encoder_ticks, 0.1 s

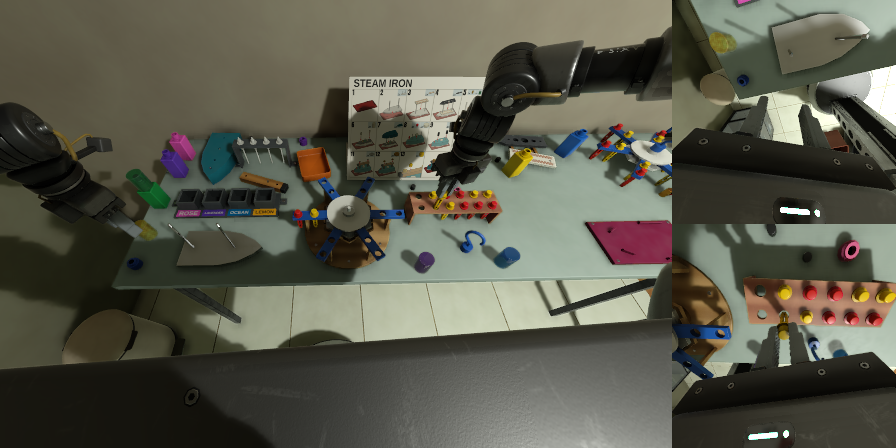R joints 108 40 -123 105 -66 8 -39, 514 -315 955, 1 0 -100, 21 -98 0, 14. L joints 126 59 -126 126 -77 12 -56, 409 399 1033, 0 0 -100, -48 -87 0, 44. Torso joints 766. Base. Camera 119 -5 1448, 54 -4 -84, -7 -100 0
3276,2498,649,3246,1301,2134,1606,14,3484,2725,619,3486,1173,2182,1407,44,766,0,0,2048

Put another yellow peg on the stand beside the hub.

3310,2473,668,3276,1276,2166,1607,8,3483,2725,619,3484,1173,2183,1405,44,765,0,0,2048
